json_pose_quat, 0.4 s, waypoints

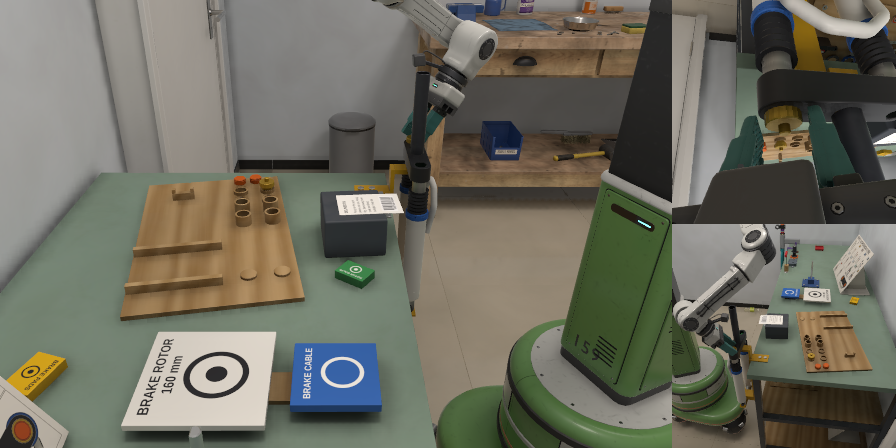R 188 -419 110, 57 -2 -82, 4 100 0, 41. Base. Camera 840 590 558, -36 -79 -49, -91 42 0
{"arm": {"position": [0.188, -0.419, 0.110], "rotation": [0.301, 0.017, 0.953, -0.005], "gripper": 0.041}, "base": [0.000, 0.000, 0.000]}

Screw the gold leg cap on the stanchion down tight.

{"arm": {"rotation": [0.275, -0.387, 0.872, 0.122]}}
